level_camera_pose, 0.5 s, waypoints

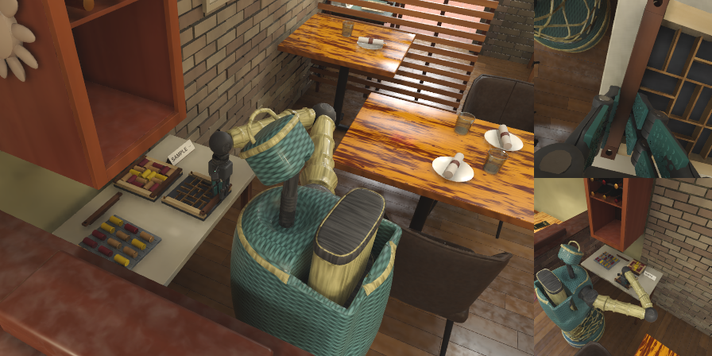R -130 1149 1284, -2 100 -4, -88 0 47, 19. Base. Camera 1202, 3 64 77, 100 -5 0
R467787571498600496412500547019 B500500500

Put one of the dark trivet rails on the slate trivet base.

R467790571499600499412500547011
